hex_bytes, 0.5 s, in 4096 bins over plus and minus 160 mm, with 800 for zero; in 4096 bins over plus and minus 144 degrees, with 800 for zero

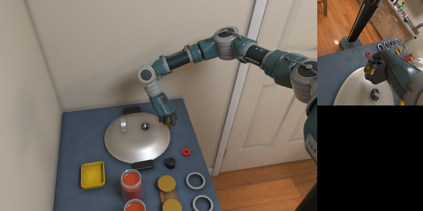R 36 854 774, -1 100 -1, 68 0 -74, 22, tips 15 27 124, 23 63 125, 7 65 125, -10 43 56, -22 42 51. Base. Camera 944, 0 70 71, 100 0 0

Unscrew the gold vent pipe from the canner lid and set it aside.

A3E9BDAE38058028C3ECF800800800800800800800800800800800800800800800800800800
